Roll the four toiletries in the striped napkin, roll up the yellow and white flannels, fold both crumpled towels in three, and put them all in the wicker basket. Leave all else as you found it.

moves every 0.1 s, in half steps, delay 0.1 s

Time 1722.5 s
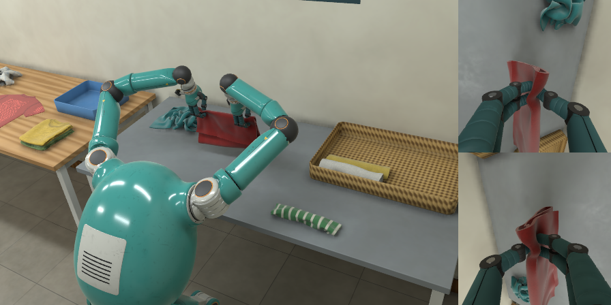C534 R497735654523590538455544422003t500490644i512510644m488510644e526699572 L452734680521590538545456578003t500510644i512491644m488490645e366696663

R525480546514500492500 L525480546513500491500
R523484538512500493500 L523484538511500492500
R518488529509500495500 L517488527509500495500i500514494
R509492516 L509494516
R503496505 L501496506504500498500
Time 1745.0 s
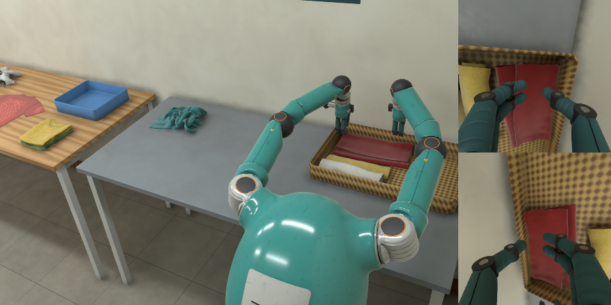C534 R645749635521591535453541422026t500478646i512521647m488520647e635711541 L596762658511598519549478584025t500522646i512479647m488480647e529716604

L485558492481500510500
L490548494486500508500
L494536497492500507500
L496532497
L499528498
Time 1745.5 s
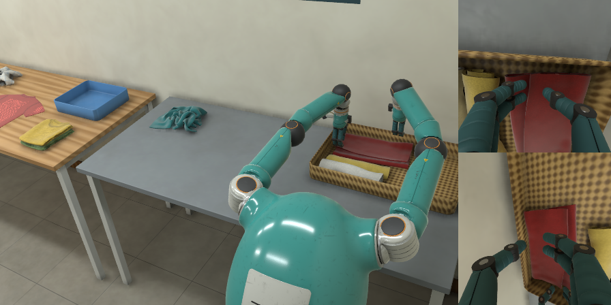C534 R645749635521591535453541422026t500478646i512521647m488520647e635711541 L593774656504600508551491586025t500522646i512479647m488480647e535723601

L497528499
L497524499
L500516500
L500508500
hold
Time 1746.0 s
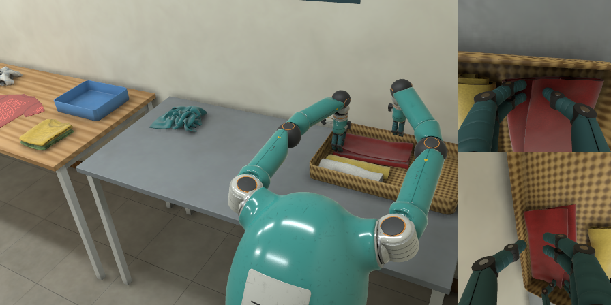C534 R645749635521591535453541422026t500478646i512521647m488520647e635711541 L592779656504600508550491586025t500522646i512479647m488480647e533726604

L500500500t500501500
Lm500499500
Lt500499500i500501500m500501500
L501500502t500499500
Lt500497500i500503500m500503500
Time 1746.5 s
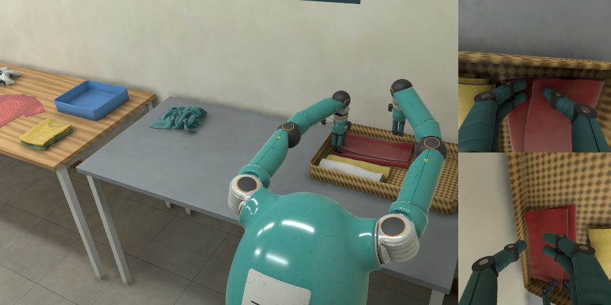C534 R645749635521591535453541422026t500478646i512521647m488520647e635711541 L592779656504600508550491586024t500521646i512480647m488480647e533726603

L504502503t500493497i500506498m500506498
L505502504501498497500t500485494i500512496m500512496
L505500504t500478490i500517493m500518493
L501500506504500498500t500480491i500515494m500516494
L504500503t500485493i500512495m500513495
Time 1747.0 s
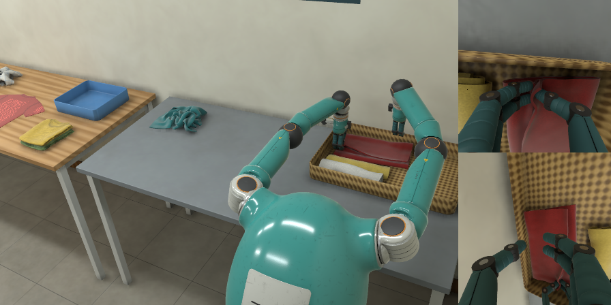C534 R645749635521591535453541422026t500478646i512521647m488520647e635711541 L593779657506599509550489586001t500508641i512490643m488491643e534726603

L502502504504500498500i500512495
L502500504t500485493i500513496m500513495
L500500504504500498500
L502500504i500513495
L502502504502500499500t500484491i500514494m500514494
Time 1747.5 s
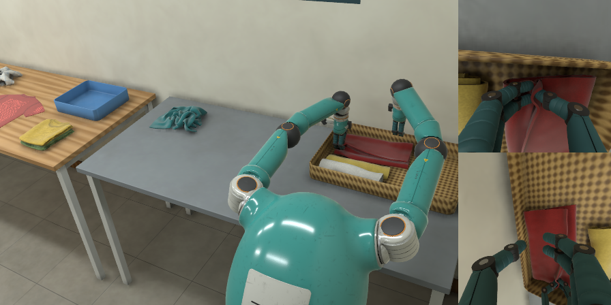C534 R645749635521591535453541422026t500478646i512521647m488520647e635711541 L594779658507599512550486586000t500508642i512491644m488492644e532726604

L504502503t500483491
hold
Li500514494
hold
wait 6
L497500499t500485493i500513495m500513495
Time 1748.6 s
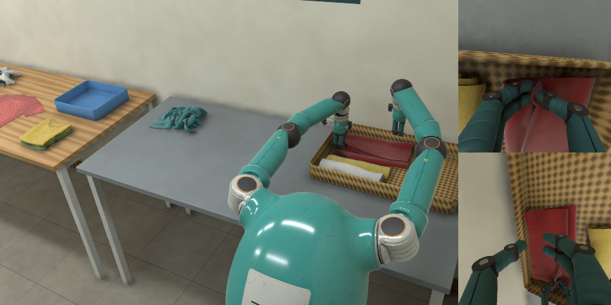C534 R645749635521591535453541422026t500478646i512521647m488520647e635711541 L594779658507599512550486586000t500508642i512491645m488492644e533726604

L496500497t500488495i500510496m500510496
L495502496498500501500t500490496i500509497m500509497
L497502495496500502500t500494497i500506498m500505498
L497500495496500502500t500503500i500498500m500498500
L497500495496500502500t500509502i500493501m500493501
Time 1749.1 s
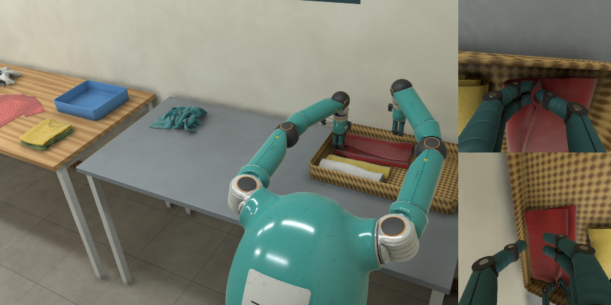C534 R645749635521591535453541422026t500478646i512521647m488520647e635711541 L593779658507599511550488586001t500508643i512490645m488491645e532726604

L498500496496500502500t500510502i500492501m500492501
Lt500509502m500493501
Lt500507502i500497501
Lm500499501
Lt500502501
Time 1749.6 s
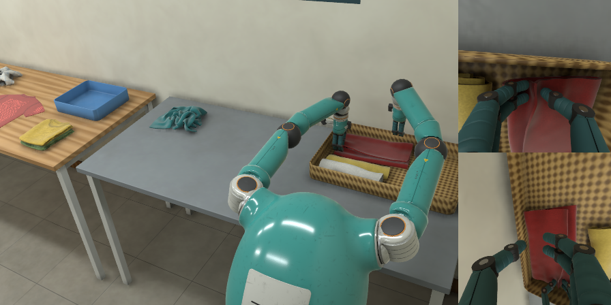C534 R645749635521591535453541422026t500478646i512521647m488520647e635711541 L593779657506599509550490586020t500520646i512483647m488483646e533726604

Lt500496499i500503499m500503499
Lt500491497i500506498m500505498
Lm500505498
L500502500496500502500t500496498i500502499m500502499
L499502498496500505500t500503501i500497501m500497501
L500500496496500505500t500507502i500494502m500494502e559504461
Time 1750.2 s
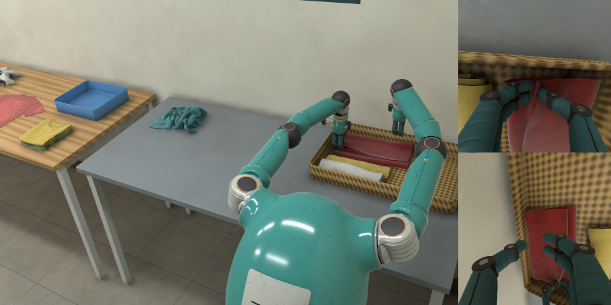C534 R645749635521591535453541422026t500478646i512521647m488520647e635711541 L593780657505600507550491586009t500513643i512488645m488488645e536726601

L499498498496500502500i500494501e549502464
Lm500496501
L498502501i500498500
Lt500502501
Lt500502501
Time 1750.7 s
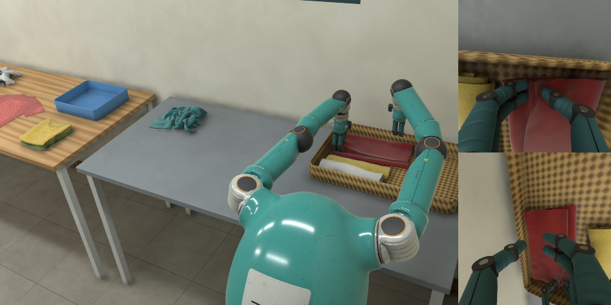C534 R645749635521591535453541422026t500478646i512521647m488520647e635711541 L593779656503600505550494586020t500519645i512482646m488482647e542726597

Lt500502501
Lt500498500i500502500m500503500
Lt500495500i500504500m500505500e490502507
Lt500494500m500505500e477500517
Li500504500m500504500
L499502498502500499500t500496498i500502499m500503498
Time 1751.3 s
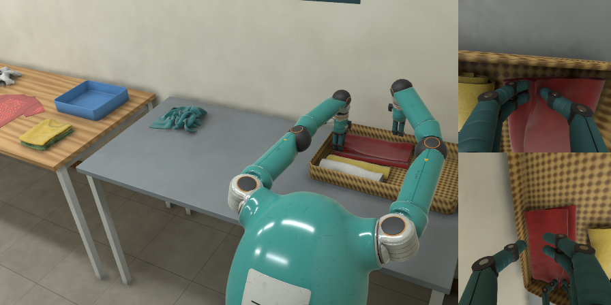C534 R645749635521591535453541422026t500478646i512521647m488520647e635711541 L593779657503600506550493586013t500516646i512485646m488486647e540726599

L501500497m500502499
Lt500501499i500499500m500499500
L499500498t500505501i500496501m500495501e491508505
L501500497502500499500
L499500498t500508501i500494500m500493500
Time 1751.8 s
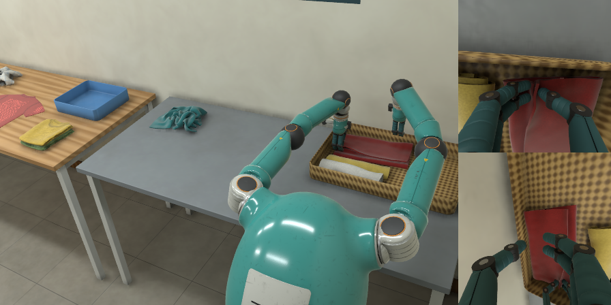C534 R645749635521591535453541422026t500478646i512521647m488520647e635711541 L593779656504600507550492586014t500516645i512485646m488485646e534727603

Li500497500m500497500
L499502498m500498500
L500502496t500499500i500502500m500502500
L497500495t500493498i500504499m500505499
L497500495502500499500t500483494i500511496m500511496
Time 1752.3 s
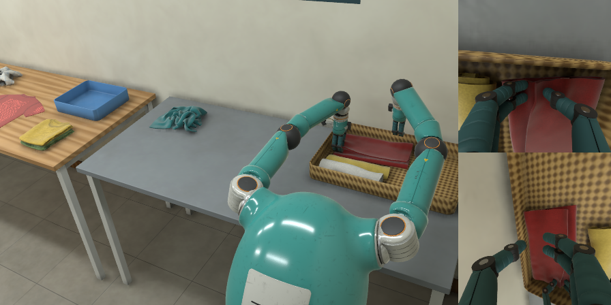C534 R645749635521591535453541422026t500478646i512521647m488520647e635711541 L592779655504600508550491586022t500521645i512482646m488483646e531728605

L497500495t500475489i500517493m500518493
Lt500479490i500516494
L497500499t500486494
Lt500489495i500509497m500509497
Lt500492497i500506498m500507498
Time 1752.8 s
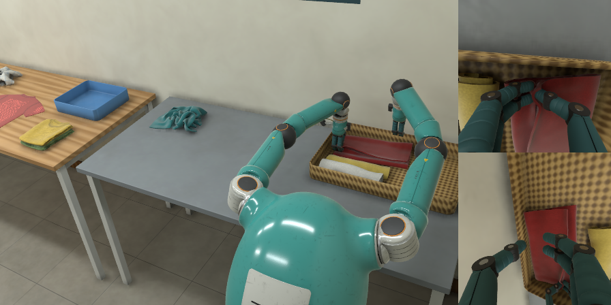C534 R645749635521591535453541422026t500478646i512521647m488520647e635711541 L592779654504600508550491586000t500508642i512491643m488491643e528728606

Lt500494498i500505499m500505499
Lt500497499i500503500m500503500
Lt500499500i500501500m500501500
Lt500500501i500500501m500500501
Lt500501501i500499501
L502498499t500502501m500499501
L501494497
L498490496
L496488497502500499500t500501501i500499501
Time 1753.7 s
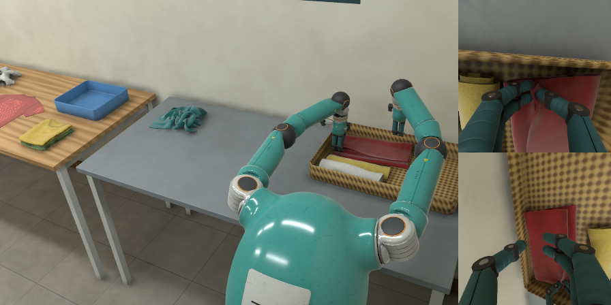C534 R645749635521591535453541422026t500478646i512521647m488520647e635711541 L592779654504600508550491586005t500511644i512489646m488489646e528727606

L498488496t500501501
L497490495502500499500m500499500
L495492491503502496500
L495496491503500496500
L494498494504500498500
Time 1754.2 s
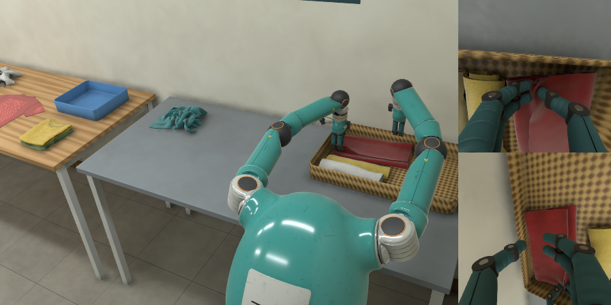C534 R645749635521591535453541422026t500478646i512521647m488520647e635711541 L591776653506599511550488585007t500513645i512488647m488489646e522727609

L497498495t500503500i500498500m500497500
hold
Li500498500
hold
Li500499500
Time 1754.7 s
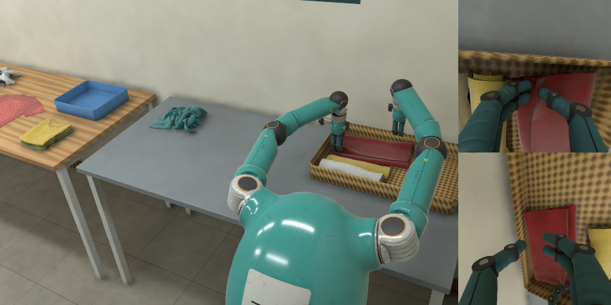C534 R645749635521591535453541422026t500478646i512521647m488520647e635711541 L590776652507599512550486585013t500516645i512486647m488486646e521726610

hold
L500502500496500502500i500501500
L501504502495500503500t500498500i500502500m500501500
L501506502493500504500t500495498i500505498m500504499
L499506503493500504500t500499500i500502500m500501500
L502504504t500492497i500507498m500506498
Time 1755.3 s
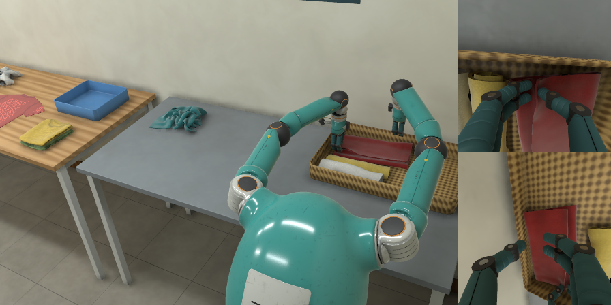C534 R645749635521591535453541422026t500478646i512521647m488520647e635711541 L590777652504600507551492586007t500513644i512489646m488488646e525727608

L502502504t500499501i500502501m500502501
L502502504t500498501i500504501m500503501
L502500504t500499502i500503501m500502501
L504500503t500497501i500505500m500504500
Lt500496501i500506500m500505500
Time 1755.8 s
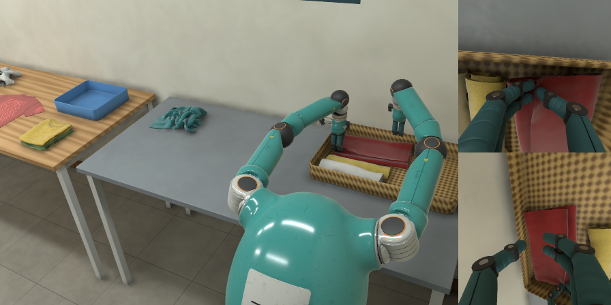C534 R645749635521591535453541422026t500478646i512521647m488520647e635711541 L591777653504600506551492586000t500510646i512493647m488491647e527727607

Lt500495500i500506500m500505500
Lt500493499i500506499m500505500
Lt500497499m500506500
Lt500491496i500509496m500506497
L500500500498500501500t500482490i500517492m500512493
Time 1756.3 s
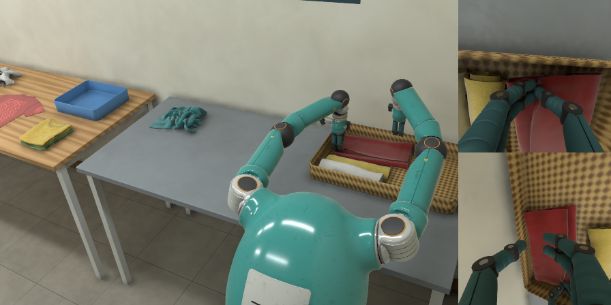C534 R645749635521591535453541422026t500478646i512521647m488520647e635711541 L591777653504600507551492586000t500508647i512495648m488497647e527727607

Lt500474485i500523488m500517490
L500500500t500476485i500521488m500517490
hold
Li500517490m500516491
Lt500480487
L500500500505498497500
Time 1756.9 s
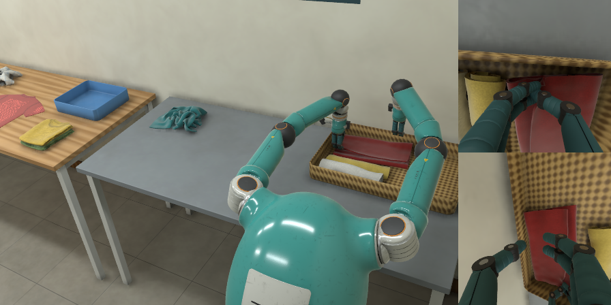C534 R645749635521591535453541422026t500478646i512521647m488520647e635711541 L591777653504600506551493586000t500501643i512502646m488499645e528727606

L499500498511498494500
L496500497514500492500t500483490i500514492m500513493
L493500492512500493500t500492495i500506496m500507497
L493496488509500495500t500508501i500490500m500492501
L494492489505500497500t500513502m500488502
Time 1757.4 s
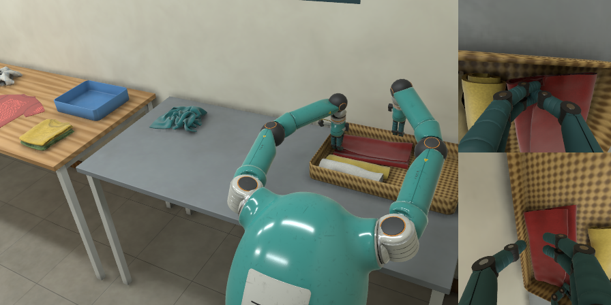C534 R645749635521591535453541422026t500478646i512521647m488520647e635711541 L590777652509598516549481585000t500503644i512500646m488498645e517727611

L495488491t500511502i500488501m500490501
L496482493t500512502i500488502m500490501
L498466496t500507500i500490501m500493500
L500454500t500505500i500494500m500496500
L501446502502500499500t500506500i500493500m500494500
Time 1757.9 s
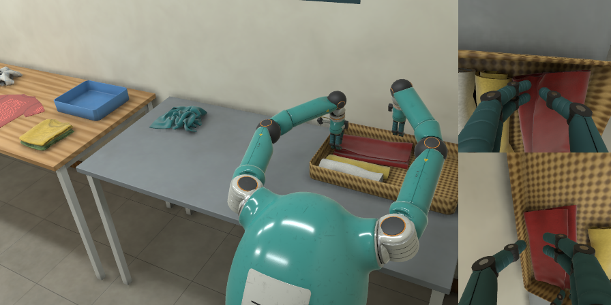C534 R645749635521591535453541422026t500478646i512521647m488520647e635711541 L589769650509598517549481585015t500517645i512485646m488485646e516724611

L504444503t500502500i500498500m500498500
L502450504t500503500i500496500m500496500
L503464501
L501480502502500499500t500502500
L501490502
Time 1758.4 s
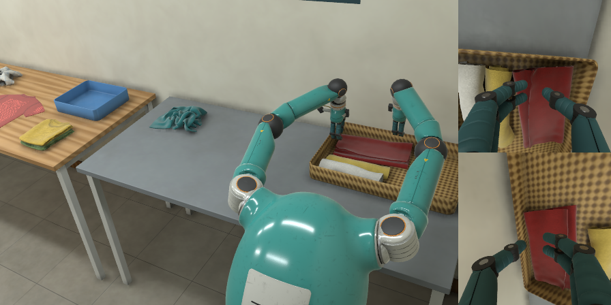C534 R645749635521591535453541422026t500478646i512521647m488520647e635711541 L590758651510598518549479585024t500521645i512480646m488480646e518718609

L500498500500500500500
hold
hold
R495500498501504502500 L496498497
R487500493499510503500 L489496492500502500500
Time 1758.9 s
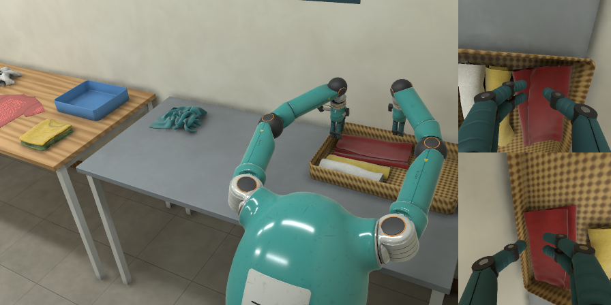C534 R644749635521591535452541422026t500478646i512521647m488520647e635711541 L590758651510598518549479585025t500522645i512480646m488480646e517718610

R478500489497520506500 L479492486
R467500486498528508500 L471488479498504501500m500499500
R462500484497532511500 L467486477
R463498482497532511500m500501500 L464486476499504503500
R463498482498532513500 L466486475499504503500
